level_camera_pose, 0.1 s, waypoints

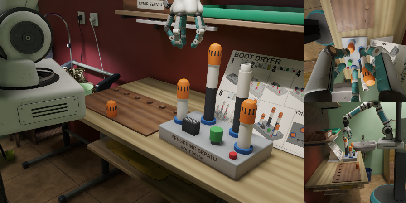R 112 163 941, 2 100 -1, 96 -2 -27, 56, tips 0 -36 147, 35 -11 147, 21 30 146, -21 29 146, -34 -11 146. Base. Camera 1254, 0 37 93, 100 -1 0
R528541485502600499596498473056t500500500i500500500m500500500r500500500l500500500 B500500500

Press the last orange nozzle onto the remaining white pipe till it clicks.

R517548490501600500597499474056t500500499r499501500l500500499 B501499500
